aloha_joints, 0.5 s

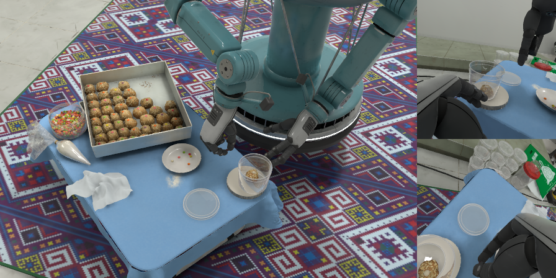R joints 31 15 -53 88 -2 -80 97, 424 -98 107, -26 26 -93, 68 -64 -37, 0, tips 15 38 124, 16 56 125, 6 44 71. L joints 12 0 -36 41 5 31 51, 318 -14 39, 12 -77 -63, -99 -16 0, 95, tips 15 8 124, 21 -102 125, 4 -102 126. Torso joints 24. Camera 1102 39 851, -67 -18 -72, -28 96 2
[0.201, 0.001, -0.630, 0.720, 0.095, 0.538, 0.891, 0.99, 0.015, 0.008, 0.124, 0.021, -0.102, 0.125, 0.004, -0.102, 0.126, 0.548, 0.265, -0.928, 1.536, -0.042, -1.399, 1.699, 0.00, 0.015, 0.038, 0.124, 0.016, 0.056, 0.125, 0.006, 0.044, 0.071, 0.024]

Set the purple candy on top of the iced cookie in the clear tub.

[0.201, 0.001, -0.630, 0.720, 0.095, 0.538, 0.891, 0.99, 0.015, 0.008, 0.125, 0.022, -0.102, 0.126, 0.004, -0.101, 0.125, 0.604, 0.315, -1.045, 1.557, -0.004, -1.304, 1.505, 0.00, 0.015, 0.040, 0.123, 0.016, 0.055, 0.125, 0.006, 0.044, 0.071, 0.024]
